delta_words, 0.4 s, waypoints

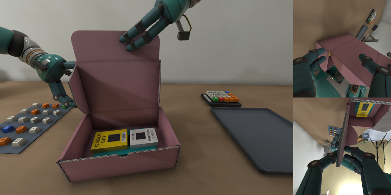R -43 4 299, -82 58 -2, 15 18 -97, 8, tips 0 -13 145, 12 12 147, -12 11 147. L -195 142 314, 81 54 -22, 59 -75 31, 84, tips 0 51 145, 12 -50 147, -12 -50 147. Base. Head 0 28. Camera 275, 0 47 88, 100 0 0

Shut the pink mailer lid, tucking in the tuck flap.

R right 0 close 8t500505500i500495499m500494500 L right 33 down 17 away 10 tipaway 10 cw 9 open 6t500503500i500497500m500497500 B500500500
